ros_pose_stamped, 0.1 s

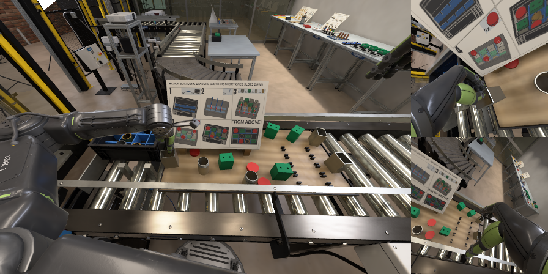R 404 -293 436, 0 0 -100, 100 0 0, 96, tips 15 -12 123, 21 106 124, 4 106 125, -13 107 122, -28 104 102. L 421 223 106, -25 6 -97, -91 -35 21, 0, tips 16 -40 124, 25 -53 125, 9 -53 125, -9 -41 57, -21 -41 52. Base. Head 10 47. Camera 102 14 559, 67 12 -73, 17 -98 0
right_pose: {position: {x: 0.4037, y: -0.2934, z: 0.4362}, orientation: {x: -0.707, y: -0.707, z: 0.000, w: 0.001}}
right_gripper: {position: 0.0960}
right_thumb: {thumb_x: 0.0150, thumb_y: -0.0120, thumb_z: 0.1231}
right_index: {index_x: 0.0211, index_y: 0.1056, index_z: 0.1242}
right_middle: {middle_x: 0.0040, middle_y: 0.1063, middle_z: 0.1253}
right_ring: {ring_x: -0.0125, ring_y: 0.1067, ring_z: 0.1216}
right_little: {little_x: -0.0281, little_y: 0.1044, little_z: 0.1022}
left_pose: {position: {x: 0.4208, y: 0.2227, z: 0.1058}, orientation: {x: 0.813, y: -0.568, z: -0.119, w: 0.048}}
left_gripper: {position: 0.0000}
left_thumb: {thumb_x: 0.0156, thumb_y: -0.0403, thumb_z: 0.1244}
left_index: {index_x: 0.0249, index_y: -0.0525, index_z: 0.1250}
left_middle: {middle_x: 0.0093, middle_y: -0.0534, middle_z: 0.1250}
left_ring: {ring_x: -0.0095, ring_y: -0.0411, ring_z: 0.0570}
left_little: {little_x: -0.0214, little_y: -0.0408, little_z: 0.0519}
base: {forward: 0.0000, left: 0.0000, turn_left: 0.000}
head: {pan: 0.175, tilt: 0.819}

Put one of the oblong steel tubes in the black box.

right_pose: {position: {x: 0.4036, y: -0.2936, z: 0.4362}, orientation: {x: -0.707, y: -0.707, z: 0.001, w: 0.000}}
right_thumb: {thumb_x: 0.0149, thumb_y: -0.0120, thumb_z: 0.1231}
left_pose: {position: {x: 0.4216, y: 0.2294, z: 0.1569}, orientation: {x: 0.812, y: -0.568, z: -0.120, w: 0.049}}
left_thumb: {thumb_x: 0.0196, thumb_y: -0.0693, thumb_z: 0.1104}
left_index: {index_x: 0.0209, index_y: -0.0405, index_z: 0.1200}
left_middle: {middle_x: 0.0053, middle_y: -0.0404, middle_z: 0.1170}
left_ring: {ring_x: -0.0105, ring_y: -0.0421, ring_z: 0.0561}
left_little: {little_x: -0.0214, little_y: -0.0418, little_z: 0.0509}
base: {forward: 0.0000, left: 0.0002, turn_left: 0.000}
